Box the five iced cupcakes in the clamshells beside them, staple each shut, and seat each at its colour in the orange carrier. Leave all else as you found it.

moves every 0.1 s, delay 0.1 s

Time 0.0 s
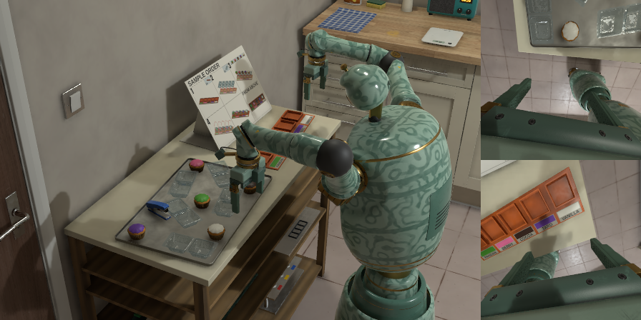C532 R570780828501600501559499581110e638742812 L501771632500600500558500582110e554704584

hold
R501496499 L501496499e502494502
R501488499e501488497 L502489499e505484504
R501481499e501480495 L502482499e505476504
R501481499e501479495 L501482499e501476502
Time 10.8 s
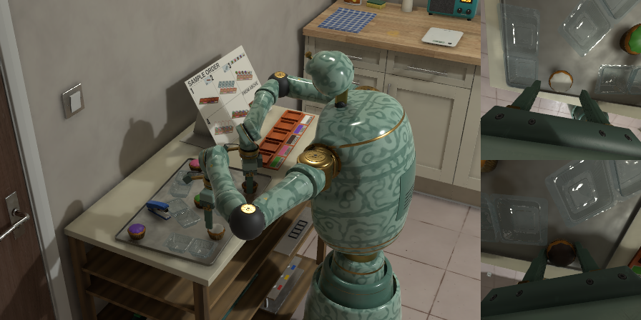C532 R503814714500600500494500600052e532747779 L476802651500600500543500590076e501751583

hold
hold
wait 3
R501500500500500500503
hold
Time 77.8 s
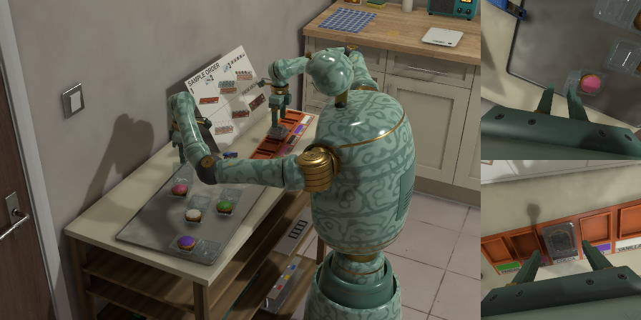C532 R534801809500600500539500592079e603741829 L447795724500600500482500402026e474762662

L495507471
L496511477500500500519
L497518483
L498523487500500500518
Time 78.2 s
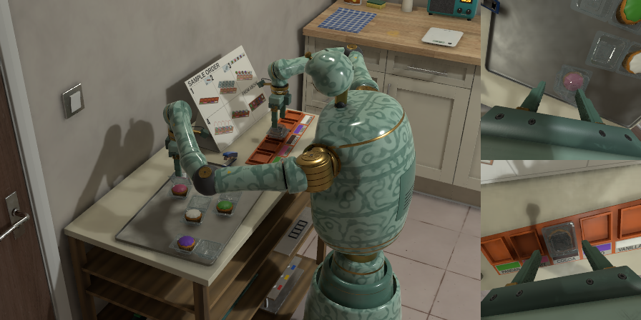C532 R534801809500600500539500592079e603741829 L445798713500600500482500402058e473764651

L498525490
L498524491
L499515494
hold
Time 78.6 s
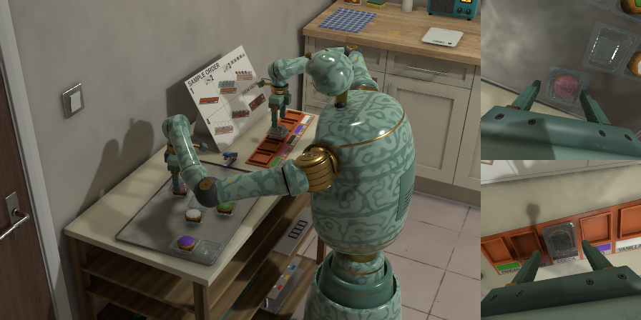C532 R533801809500600500539500592079e603741829 L444809709500600500482500402076e474771646

L501500500
hold
hold
hold
L500499500500500500482
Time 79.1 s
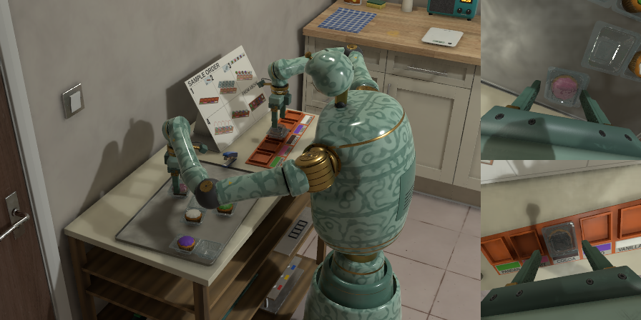C532 R534801809500600500539500592079e603741829 L444809709500600500482500402076e474773645

hold
hold
L501500499500500500497
hold
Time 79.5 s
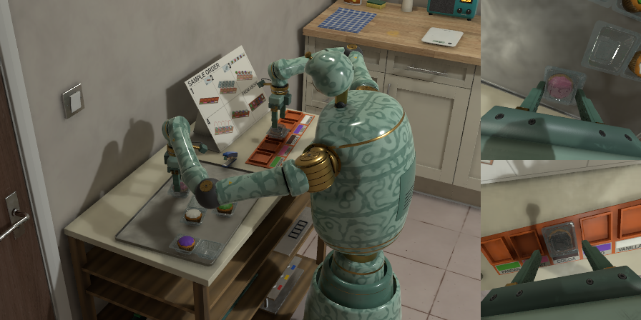C532 R534801809500600500539500592079e603741829 L444809709500600500482500402059e474772646

hold
L500501500502500500496
L500504500506500499509
L500506500508500499500
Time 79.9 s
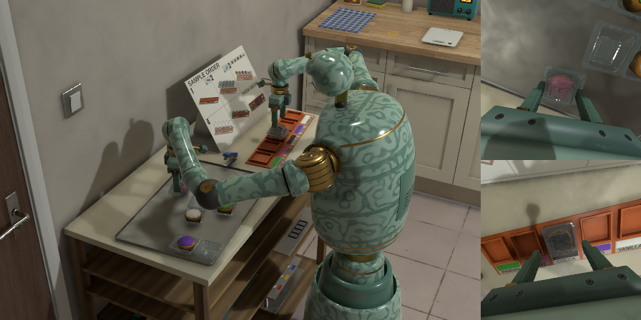C532 R534801809500600500539500592079e603741829 L444809709500600502482502402059e474773645

L500507499508500499500
L500508500506500498500
L500514500503500498490
L499501500500500500500
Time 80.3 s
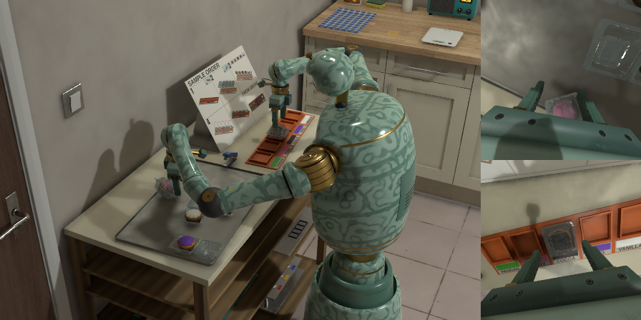C532 R533802809500600500539500592079e603741829 L444812709503599512482512402058e476778642

L502497499
hold
R500500500
hold
